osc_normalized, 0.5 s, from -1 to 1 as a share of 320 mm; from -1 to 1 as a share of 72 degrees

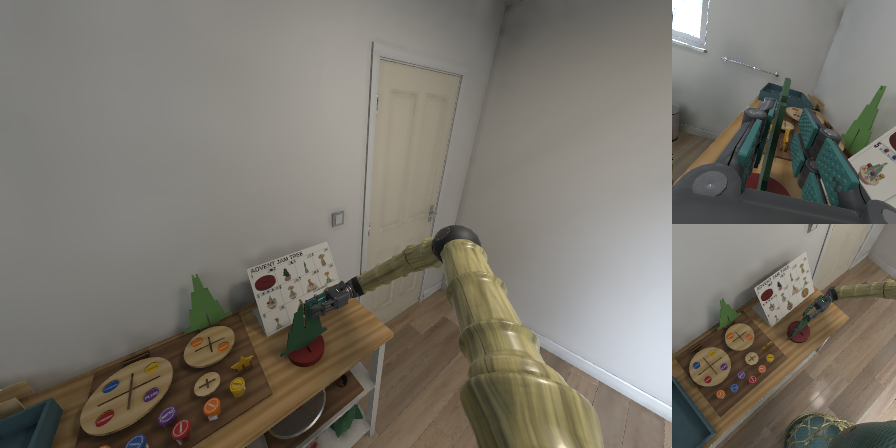R 746 -272 194, -13 99 2, 99 13 0, 28. Camera 132 -45 828, 81 -43 -40, -47 -88 0

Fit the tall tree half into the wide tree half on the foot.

[0.012, -0.077, 0.017, 0.000, 0.000, 0.000, 0.50]
